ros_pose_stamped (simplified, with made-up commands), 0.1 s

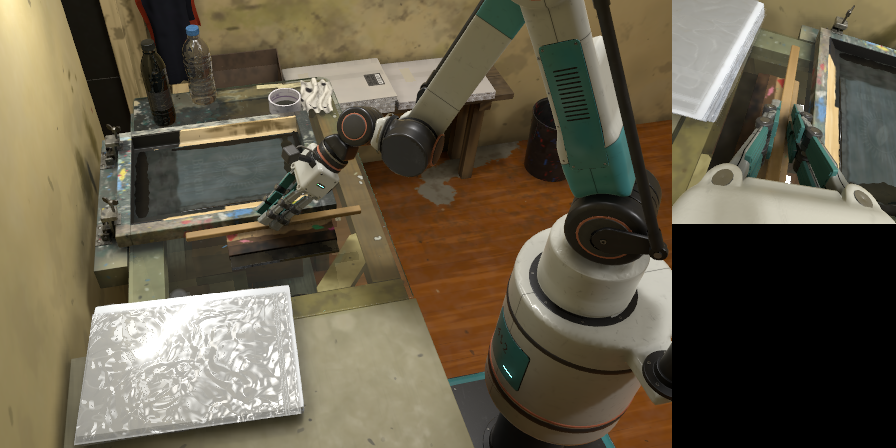R 543 -288 94, 69 0 -72, 0 -100 0, 17. Camera 616 610 960, -15 -69 -71, -98 22 0
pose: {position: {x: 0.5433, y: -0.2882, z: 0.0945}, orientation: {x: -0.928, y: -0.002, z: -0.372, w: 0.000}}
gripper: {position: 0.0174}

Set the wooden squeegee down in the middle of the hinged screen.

pose: {position: {x: 0.5432, y: -0.2886, z: 0.1099}, orientation: {x: -0.927, y: -0.002, z: -0.375, w: 0.000}}
gripper: {position: 0.0000}
